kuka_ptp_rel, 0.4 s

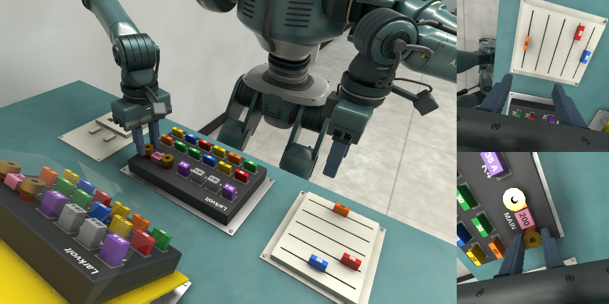R joints 91 29 -105 95 -91 75 166, 467 -104 870, 0 0 -100, 99 -16 0, 25. L joints 64 64 -58 124 84 -102 145, 373 270 957, 1 0 -100, 100 -1 1, 60. Torso joints 384. Base. Camera 815 303 1265, -68 -39 -61, -54 84 7

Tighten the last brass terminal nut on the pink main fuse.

R: PTP_REL {A1 -0.07, A2 0.07, A3 0.08, A4 -0.10, A5 0.01, A6 0.02, A7 -1.89}
R: GRIP(40.3)
L: PTP_REL {A1 0.02, A2 -0.06, A3 -0.02, A4 -0.05, A5 -0.01, A6 -0.03, A7 0.00}
